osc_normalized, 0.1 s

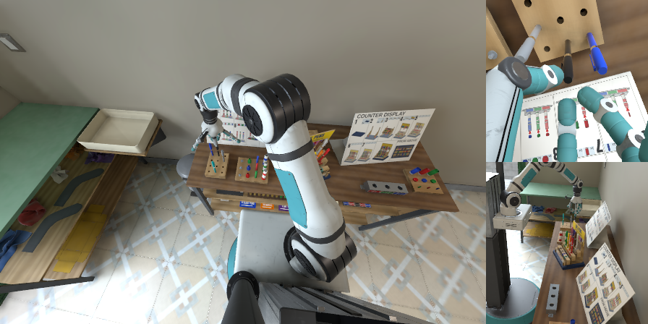R 517 388 172, 0 0 -100, 95 31 0, 21, tips 0 -19 147, 112 -37 129, 11 15 147, -11 15 147, -113 -37 129. Base. Camera 10 196 843, 51 5 -86, 10 -99 0

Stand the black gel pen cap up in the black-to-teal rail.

[0.011, 0.001, -0.019, 0.000, 0.000, 0.000, 0.74, 0.000, 0.000, 0.000, 0.000, 0.000, 0.000, 0.000, 0.000, 0.000, 0.000, 0.000, 0.000, 0.000, 0.000, 0.000, 0.000, 0.000, 0.000]
